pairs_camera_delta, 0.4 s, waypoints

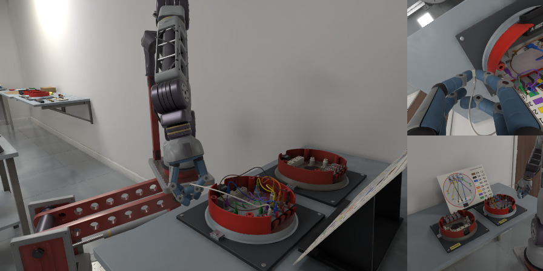R -23 149 664, 23 97 4, 93 -23 28, 1, tips 18 -10 147, 18 7 148, -18 -17 119, -18 -25 146. Base. Camera 414, -2 -96 -27

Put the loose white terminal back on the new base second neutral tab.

position x=+9 y=-29 z=-2 rotation rx=-2.2 ry=+13.2 rz=+9.4 grip=-1 thumb thumb_x=+0 thumb_y=+6 thumb_z=-2 index index_x=+0 index_y=-1 index_z=-4 middle middle_x=+0 middle_y=+0 middle_z=+0 ring ring_x=+0 ring_y=+0 ring_z=+0 | base forward=+0 left=+0 turn_left=+0.0
